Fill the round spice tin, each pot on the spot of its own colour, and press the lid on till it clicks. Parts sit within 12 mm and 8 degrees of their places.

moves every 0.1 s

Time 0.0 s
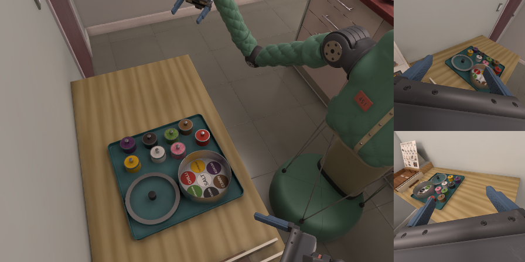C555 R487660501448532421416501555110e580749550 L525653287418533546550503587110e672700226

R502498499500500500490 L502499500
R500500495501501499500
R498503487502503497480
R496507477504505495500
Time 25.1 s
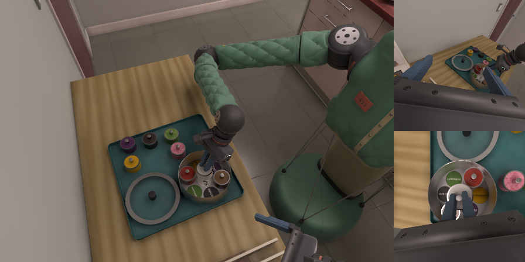C555 R505711360466591474439500580014e512702492 L525653287418533546550503587110e672700226

R501531502
R501527502
R501518501
R501510501
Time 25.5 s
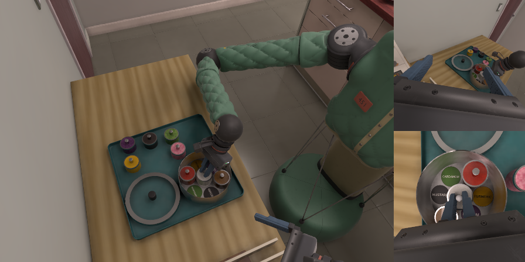C555 R506723360466591474439500580014e515708494 L525653287418533546550503587110e672700226

R501506501500500500510
R500501501500500500508
hold
R500499501
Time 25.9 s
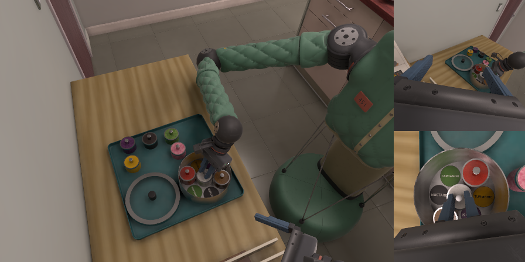C555 R505724360467591474439500580022e515709495 L525653287418533546550503587110e672700226

hold
R501499501
hold
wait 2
R500490501e497495498
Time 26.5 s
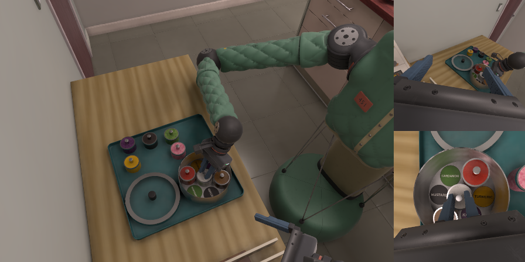C555 R506724360467591474439500580022e515709495 L525653287418533546550503587110e672700226

R500480501
R500471504
R497466508500501500510
R489470521500504500500
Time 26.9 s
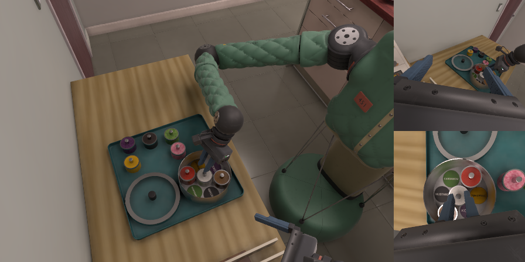C555 R505713361466591475440500580022e513703494 L525653287418533546550503587110e672700226

R481480535500507500500
R476490543500508500500
R474498545500509500500
R475504544500509499500
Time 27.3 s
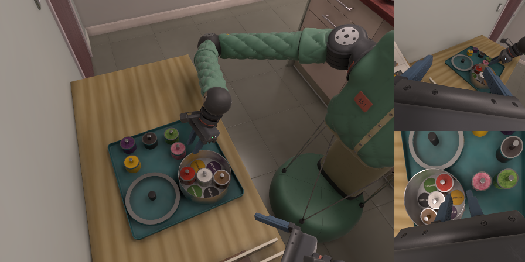C555 R494708380463591479451500587032e516699509 L525653287418533546550503587110e672700226

R475507544500508499500
R475509542500508500500
R475510542501509500500
R477511537501508500500e513496527
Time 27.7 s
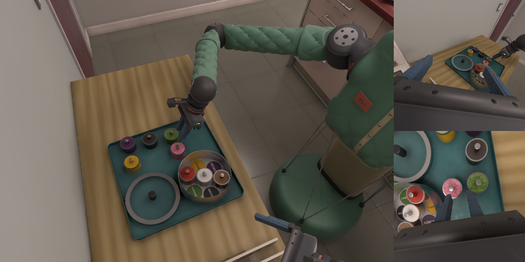C555 R483713398462591484462500593032e523697525 L525653287418533546550503587110e672700226

R480509531500506500500e511495521
R485507523500505500500
R490505515
R495502508500502500500
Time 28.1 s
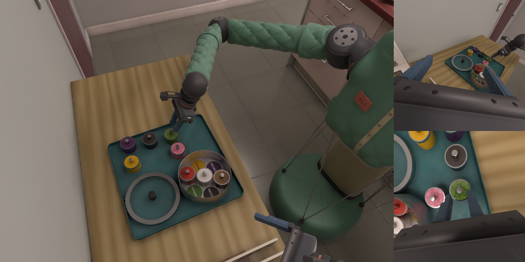C555 R476716407461591487468500595032e528695533 L525653287418533546550503587110e672700226

R499499502500501500500
hold
hold
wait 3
R502498499
